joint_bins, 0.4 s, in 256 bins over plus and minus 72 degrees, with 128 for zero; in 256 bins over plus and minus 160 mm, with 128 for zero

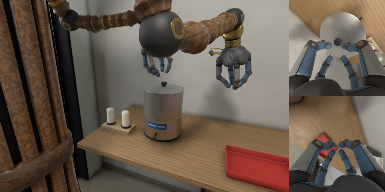R joints 96 13 -77 102 9 -87 58, 577 -529 335, 27 -16 -95, 23 -95 22, 23, tips 0 -21 179, 21 0 178, 0 21 179, -21 0 179. L joints 19 42 -94 100 30 -80 85, 545 -168 371, 24 -22 -95, -97 -10 -23, 50, tips 0 35 179, 35 0 179, 0 -35 179, -35 0 179. Torso joints 773. Camera -272 -526 518, 83 46 -31, 49 -87 0

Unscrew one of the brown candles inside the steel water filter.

128 128 128 128 128 128 128 30 128 128 128 128 128 128 128 128 128 128 128 128 120 125 129 114 125 138 128 25 128 116 123 111 128 121 128 145 121 145 128 121 127
